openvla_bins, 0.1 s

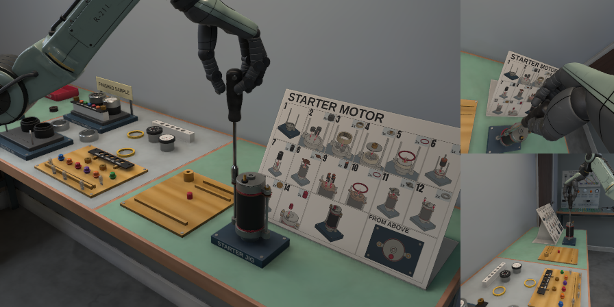R -4 -128 862, 1 91 42, 94 -15 31, 26, tips 17 41 148, 27 83 150, 6 90 150, -16 63 143. Base. Camera 580, -1 -91 -42

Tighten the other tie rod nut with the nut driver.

127 129 126 128 97 115 58 128 128 128 128 128 128 128 128 128 128 128 128 128 128 128
